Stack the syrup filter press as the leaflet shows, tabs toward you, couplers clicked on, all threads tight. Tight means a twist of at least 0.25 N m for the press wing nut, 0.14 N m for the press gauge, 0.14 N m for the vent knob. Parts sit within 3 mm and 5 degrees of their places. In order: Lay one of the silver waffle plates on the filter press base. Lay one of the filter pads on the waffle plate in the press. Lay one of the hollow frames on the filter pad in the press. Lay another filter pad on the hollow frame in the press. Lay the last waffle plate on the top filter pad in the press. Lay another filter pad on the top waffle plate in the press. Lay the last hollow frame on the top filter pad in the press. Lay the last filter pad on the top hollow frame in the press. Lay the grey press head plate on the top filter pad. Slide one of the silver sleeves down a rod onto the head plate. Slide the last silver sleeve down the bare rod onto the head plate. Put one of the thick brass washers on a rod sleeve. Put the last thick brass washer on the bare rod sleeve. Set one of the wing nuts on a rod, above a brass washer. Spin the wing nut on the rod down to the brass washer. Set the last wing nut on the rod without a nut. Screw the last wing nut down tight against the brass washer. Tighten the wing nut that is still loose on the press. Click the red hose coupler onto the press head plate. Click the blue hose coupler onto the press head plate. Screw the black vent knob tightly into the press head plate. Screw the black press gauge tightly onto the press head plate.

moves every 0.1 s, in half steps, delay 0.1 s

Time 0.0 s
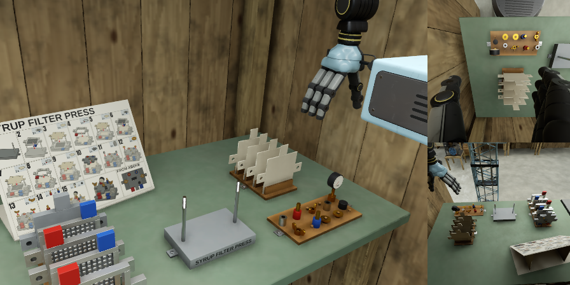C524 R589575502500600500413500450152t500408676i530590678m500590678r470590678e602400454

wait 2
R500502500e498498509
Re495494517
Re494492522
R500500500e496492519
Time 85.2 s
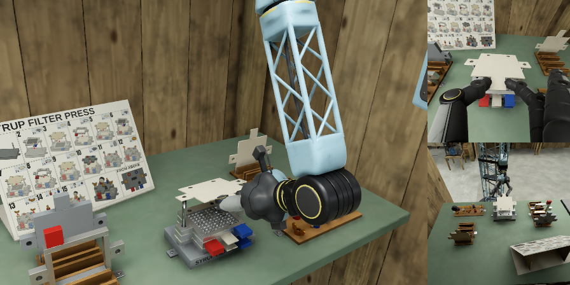C524 R514609426454550573584499554025t500474675i530608670m500522677r470598676e525468418

R500508502
R500510502
R500512500
hold
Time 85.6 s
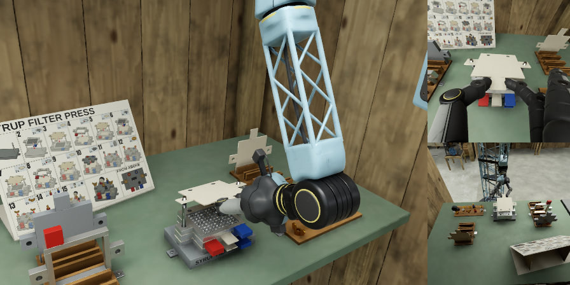C524 R514611426454550573584499554025t500474675i530608670m500522677r470598676e525470418

R500502500
hold
hold
R500514500
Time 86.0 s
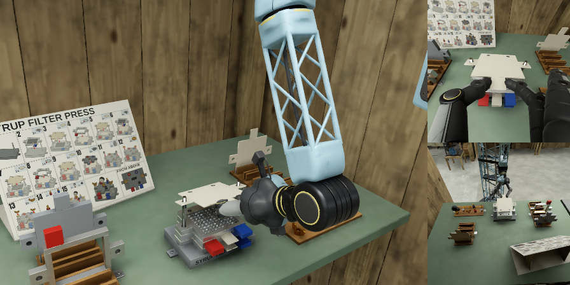C524 R514612426454550573584499554025t500474675i530608670m500522677r470598676e525471418

R500530500e493532493
R502546500
R502552498
R500548500
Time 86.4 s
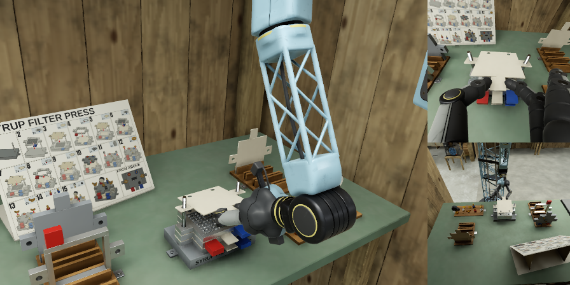C524 R515620425454550573584499554025t500474675i530608670m500522677r470598676e524480417

R500542502
R502534498
R502528498500500500500
R502524498e497526493
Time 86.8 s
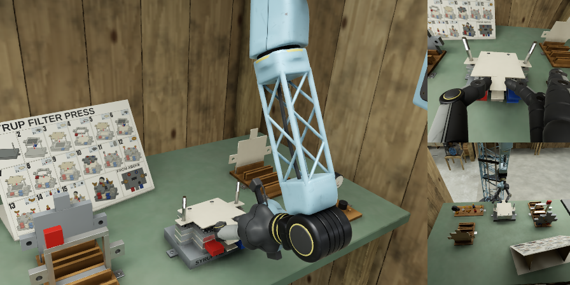C524 R515628425454550573584499554025t500474675i530608670m500522677r470598676e524488417

R500522500t500524491m500462481e494520491
R500512498e497508496
hold
hold
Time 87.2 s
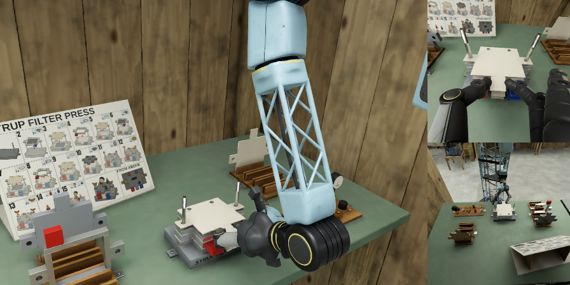C524 R515631425454550573584499554025t500473675i530608670m500522677r470598676e523490416

hold
R500502500t500518494m500471487
Rt500506498m500489497
R500502500t500499500m500500501
Rm500501500
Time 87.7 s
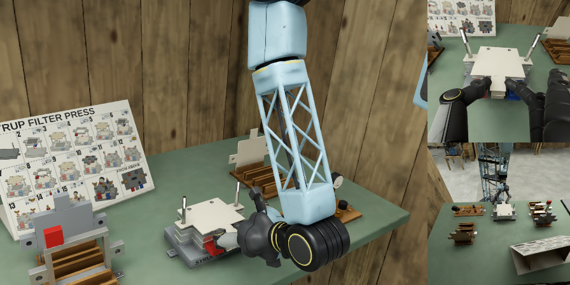C524 R515632425454550573584499554026t500473675i530608670m500522677r470598676e523491416

Rt500499500
R500496500t500501500m500498499
R502484500t500499500m500500499
R502466500498500498500
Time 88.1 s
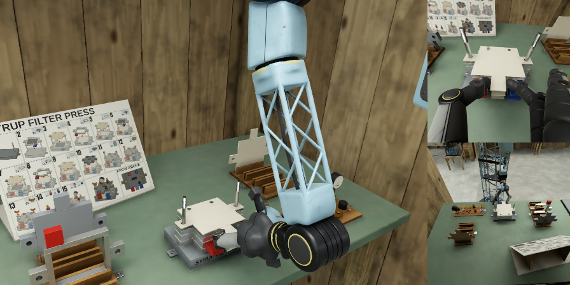C524 R515631425454550573584499554030t500471675i530608670m500524677r470598676e523489416

R504442497491500494500t500494500i500503498m500506500r500505497
R502424498484500491500t500496500i500508494m500504500r500514492
R500422502479500486500t500495500m500506501r500515491e539366531
R499432504472500481500t500494501i500510492m500507501r500514490e571364551
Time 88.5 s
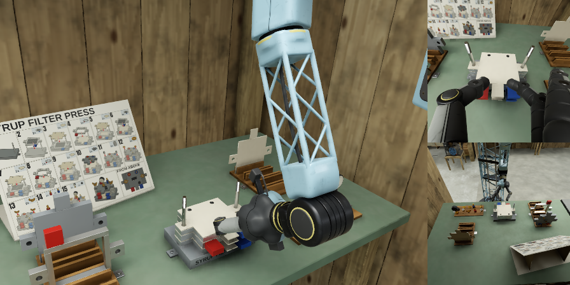C524 R515620425456556570584499554037t500468675i530611669m500528677r470604673e525475419

R499438504468500480500t500491501i500509493m500510501r500510492e598366565
R499440506466500480500t500489500i500509493m500511500r500510492e607374557
R489442504464500481500t500497500i500508493m500502500r500508494e609378546
R471444497457498480500t500497500m500502500r500505496e608388534
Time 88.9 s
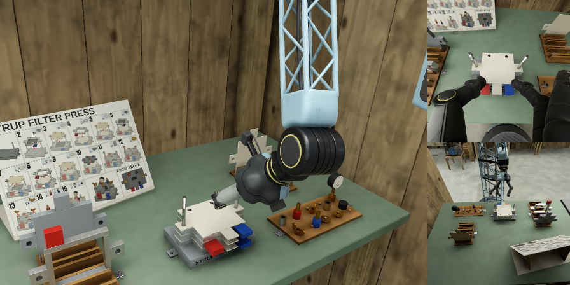C524 R515607425465575557585499553055t500459676i530619662m500538678r470619662e543448430

R458448496452496483500t500498500i500504496m500502500r500502498e598400520
R434462484447494500500t500494500i500504496m500506500e593442529
R405482474445492521500t500491500i500504496m500509500r500502498e591498552
R390496470445494529500t500489500m500510500
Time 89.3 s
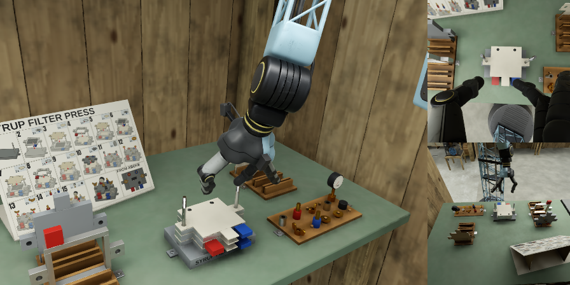C524 R506598423472592529584508554062t500456676i530621660m500541678r470622659e562429436

R391502472446494525500t500488500m500511500r500504496
R412504476460496514500t500488500m500511500
R441504481476496501500t500488500m500512500
R458502484485496495500t500488500m500512500r500504496
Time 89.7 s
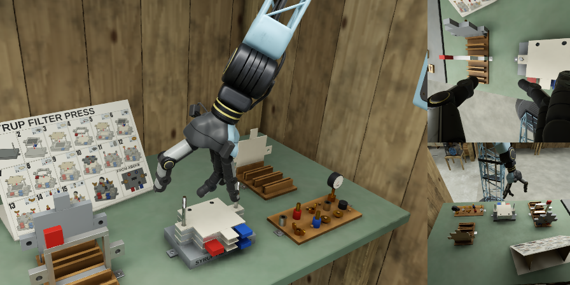C524 R484598416458591496579539548088t500443676i530621660m500554678r470622659e569435442

R461500487488496492500t500488500m500512500r500503497
R464500491488498492500t500488500m500511500
R462500491488498492500t500487500m500511500
R463500489492498489500t500488500m500511500
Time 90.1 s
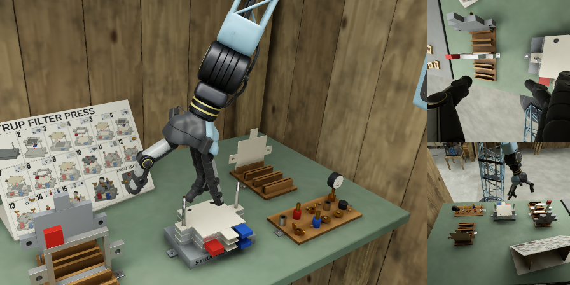C524 R475598413463592485580539545120t500428676i530621660m500570678r470621660e548429425

R463500489496498489500t500490500m500509500e415486410
R463500487497498486500r500503497e425494417
R466502490499496486500e431502420
R466500490499496486500t500500499e438504422
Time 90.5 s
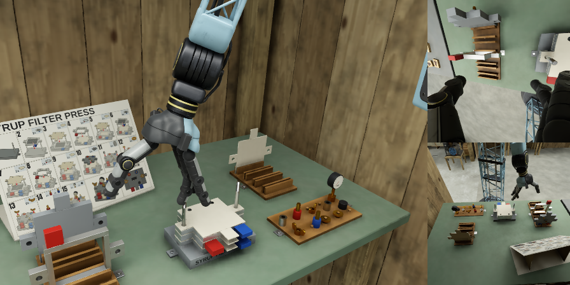C524 R468599411470594481582535544140t500417676i530621660m500581678r470621660e535428412

R467500488499498486500r500503497e446510431
R468500490499498486500e452514440
R457504486503496485500r500503497e449524437
R435504478511494482500r500503497e441530418
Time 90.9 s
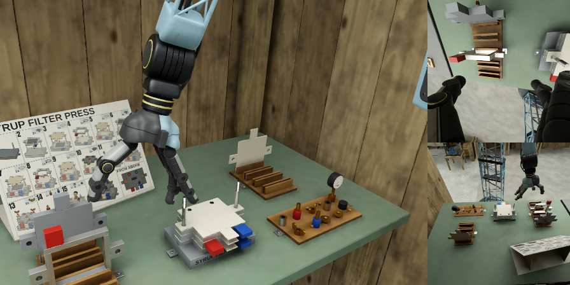C524 R461599409481596479585527546141t500417676i530621660m500581678r470619662e523430398

R417502469516492479500r500503497e437538404
R410504465522492479500r500507494e438546402
R410504466530492484500e444546399
R425504472526494489500r500507493e457542415
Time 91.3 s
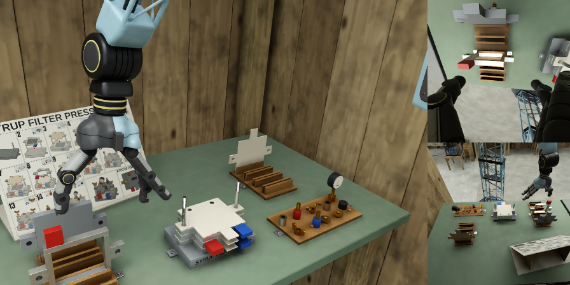C524 R445600403496599488585510552141t500417675i530621660m500581678r470618663e511438380

R444502476517496493500r500503497e470536439
R469502490r500502498e483524465
Rr500503498e495506485
Rr500504496
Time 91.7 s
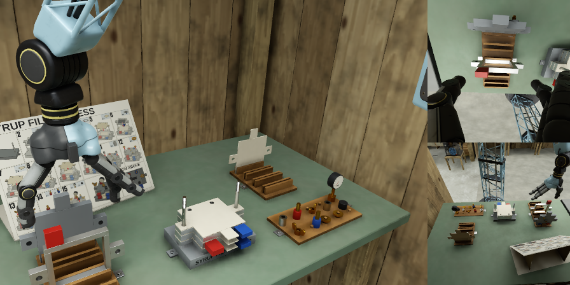C524 R433601399502600501583497555141t500417675i530621660m500581678r470622659e504446366

R502498500r500502498
hold
R500508500
R500522500t500501501i500504497
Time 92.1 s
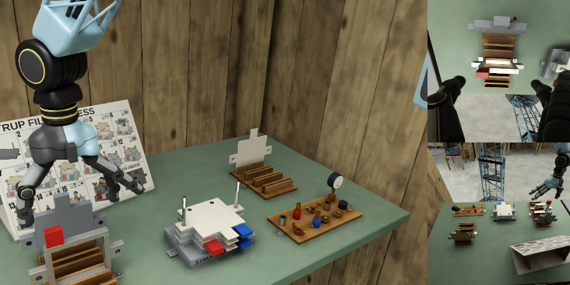C524 R433600399502600501583498555141t500417675i530621660m500581678r470625656e504445366

R502540500t500502501m500497501r500499501
R502556500t500501501m500500499
R500560502m500499500
R500558502t500505501i500498502m500494501r500498502
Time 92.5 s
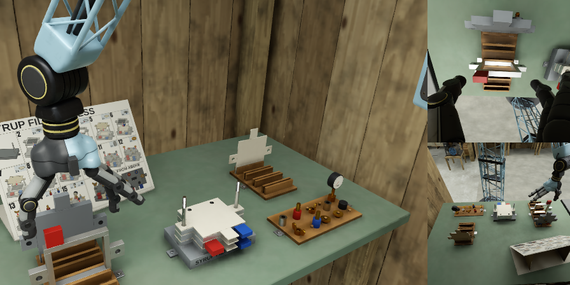C524 R433608399502600501583498555138t500418676i530624658m500580679r470625657e502452367

R500548500t500501500i500500499m500499500r500500499
R502536500t500502500i500499500m500495501r500499500
R502522500t500498499i500501499m500502499r500501499
R500508500t500502499m500499499
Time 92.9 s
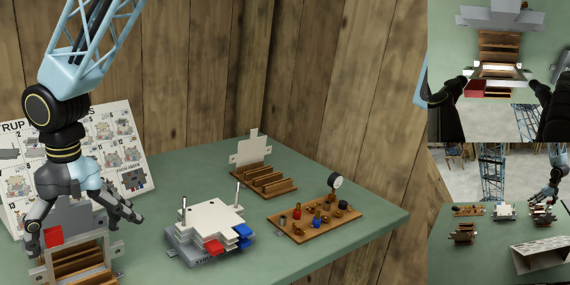C524 R433619399502600501583498555133t500420677i530621660m500577679r470621660e501461368

R500502500t500505499m500496499
R502502500t500509500m500492500
Rt500510500m500495500
Rt500502501i500502498m500494501r500502498
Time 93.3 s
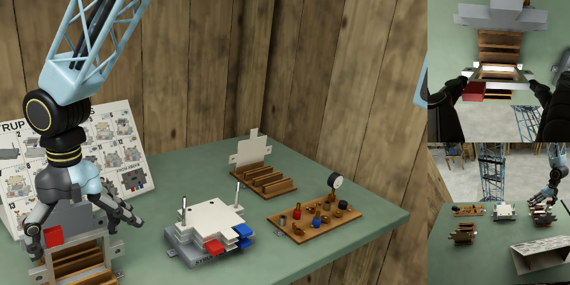C524 R433620399502600501583498555124t500425676i530623659m500573678r470623659e501462368

Rt500512503i500499501m500475502r500499501
Rt500523503i500495504m500457500r500495504
R500500500t500530502i500492506m500451497r500492506
Rt500531501i500491507m500451496r500491507
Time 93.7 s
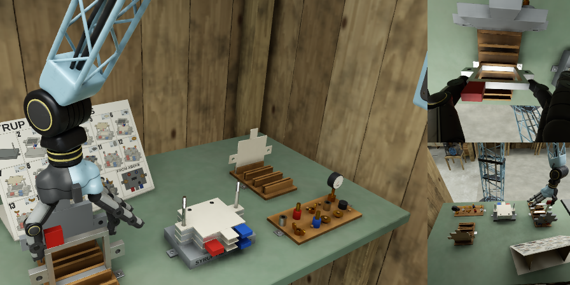C524 R433620399502600501583498555121t500426677i530620661m500570678r470620661e501462368

Rt500532500i500492506r500492506
R500492500502500500500i500492505r500492505
R500478500i500493504r500493504
R500454500i500494504r500494504
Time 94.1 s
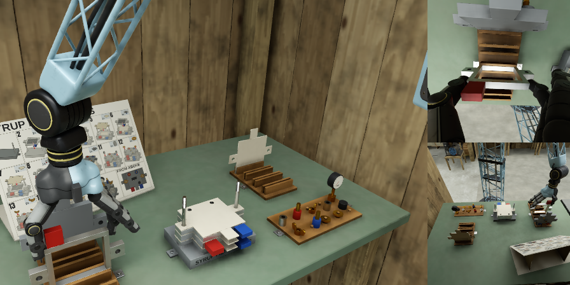C524 R433620399502600501583498555120t500427677i530610669m500570678r470610669e501462368

R500432500i500493504r500493504
R502406500
R502384500i500497501m500450495r500497501e522412498
R505372503i500497501r500497501
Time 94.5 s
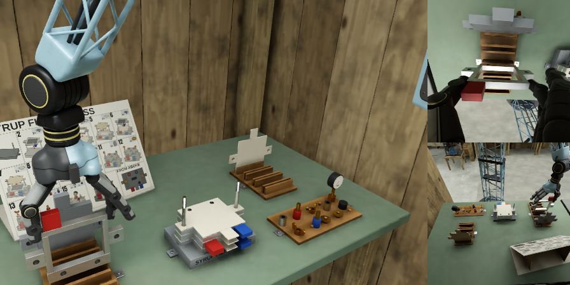C524 R433607399502600502583498555120t500427676i530601674m500570678r470601674e503451366

R512370508i500497501r500497501
R533388522i500496502r500496502
R560412537i500496502r500496502
R586448557
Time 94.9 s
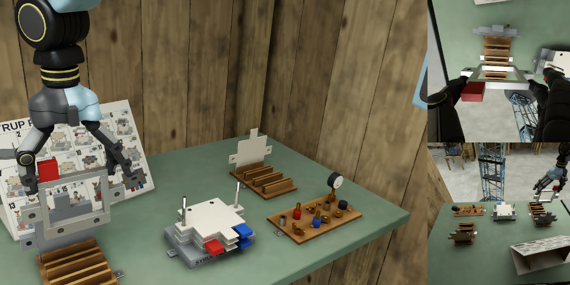C524 R436582401501600502583498555120t500426676i530597675m500570678r470598675e510430365

R600476566
R607496571
R607502569
R607502569
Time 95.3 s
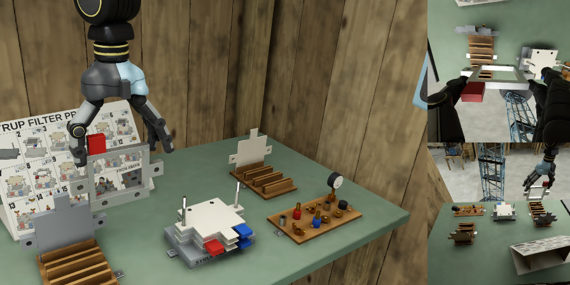C524 R456575414501600502583498555120t500426676i530595676m500569678r470595676e520417374

R607502571
R609502571
R607502571
R603502568e551482563
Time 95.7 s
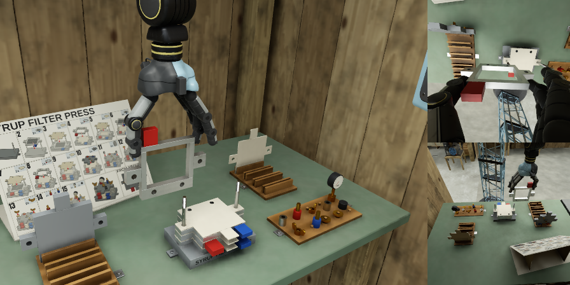C524 R479576429501600502583498555120t500426676i530595677m500569678r470595676e529411386

R595500561
R577500548
R553500533
R526500517
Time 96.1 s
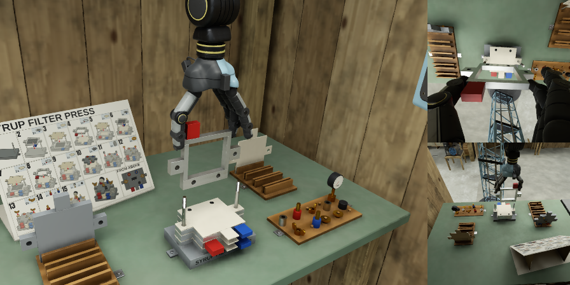C524 R499577442501600501583498555120t500426676i530595677m500570678r470595676e539408398

R509498506
hold
hold
hold
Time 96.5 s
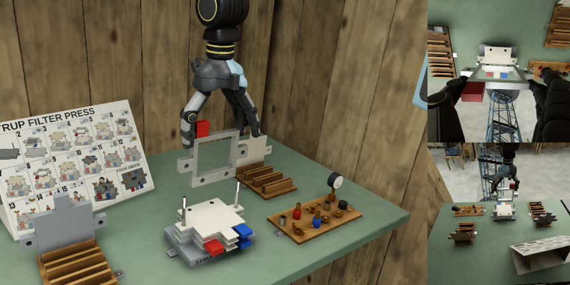C524 R502577444502600501583498555120t500426676i530595677m500569678r470595676e540408400

R497512505
R492530514
R488554521
R484568523
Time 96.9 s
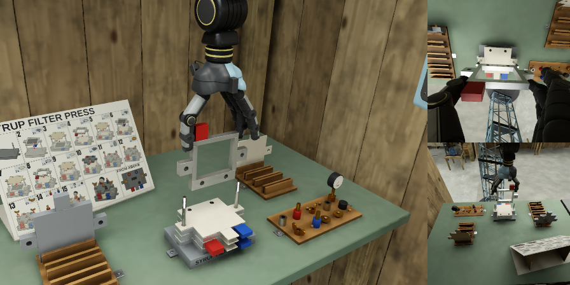C524 R501581446502600501583498555120t500426676i530595677m500569678r470595676e539411401

R492568512
R503556495502500502500
R517534474510500508500
R527516460519500515500
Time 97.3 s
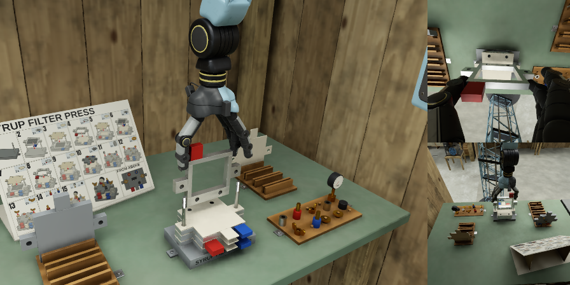C524 R499595448502600502583497555120t500426676i530595677m500569678r470595676e534422406

R530510455528500519500
R530514454532500520500
R529520458535500522500
R527526460533500522500
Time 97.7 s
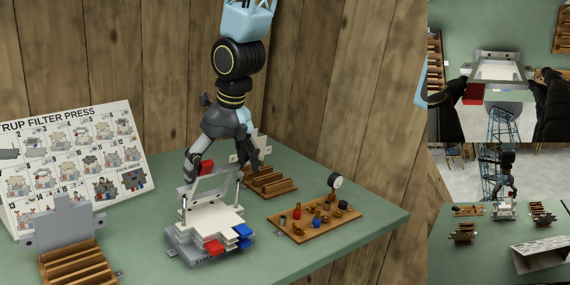C524 R505599440490598519584498555120t500426676i530595677m500570678r470595676e531420400

R524526465525500515500e457538468
R519522472516498509500e464534474
R514516479e479526486
R513514483
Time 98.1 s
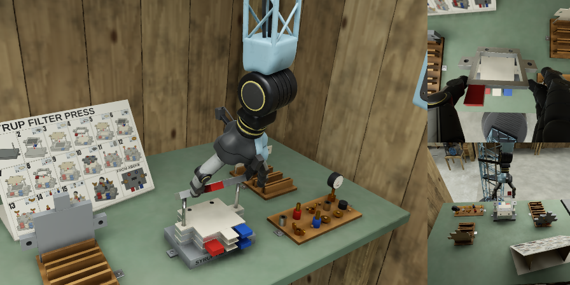C524 R509604434478590537584498555120t500426676i530595677m500569678r470595676e523426394

R512512488500500500500
R510514488
R508518490
R507518493
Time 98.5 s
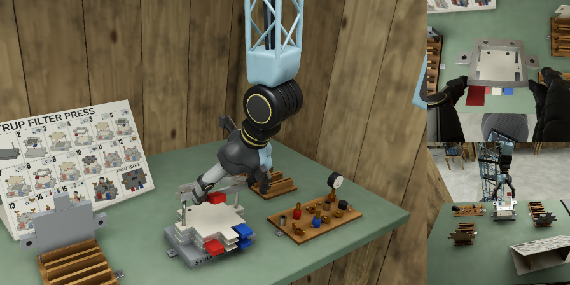C524 R510608432477590538584498554120t500426676i530595677m500569678r470595676e521430394

R505512495
hold
hold
R503514495
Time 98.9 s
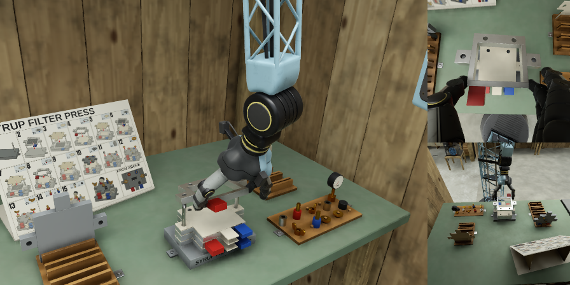C524 R510611432478590538584498554120t500426676i530595677m500569678r470595676e520433394

R504530497
R502542498
R502548498
R502550500e485552509
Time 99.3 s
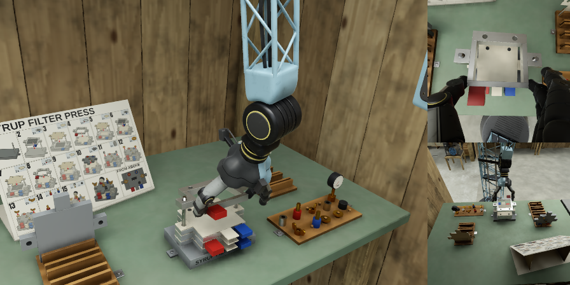C524 R511616432478590538584498554120t500426676i530595677m500569678r470595676e518438396

R502548500e487552509
R500538500
R500528500
R502522500
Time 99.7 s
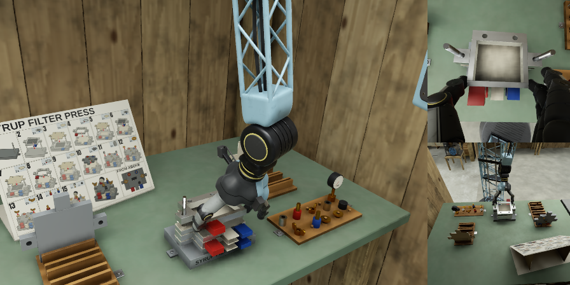C524 R511626432478590538584498554120t500426676i530595677m500569678r470595676e516448397

R502516500
R500510500
R500504500
hold
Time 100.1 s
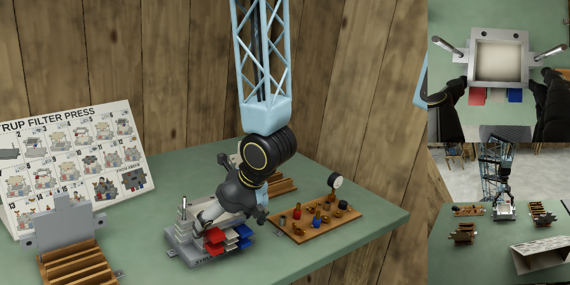C524 R511630432478590538584498555120t500426676i530595677m500569678r470595676e515452399

hold
R500500500t500516502m500475501
Rt500499500m500500501
R500500500m500501500
hold
Rt500500501m500499500
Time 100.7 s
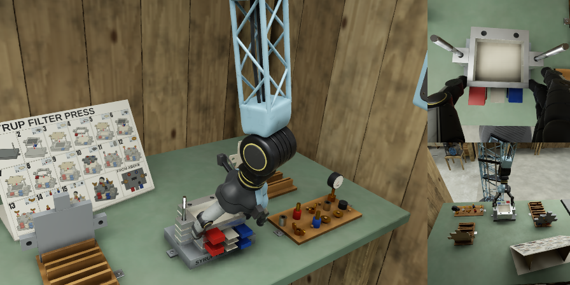C524 R511630432478590538584498555124t500424676i530595677m500572679r470595676e515452399

R500498500t500499500m500501500
R500482500t500495500i500505497m500505500r500505497
R502460500t500498501i500529481m500494501r500529481
R502430500t500512503i500523486m500473501r500523486e513430483
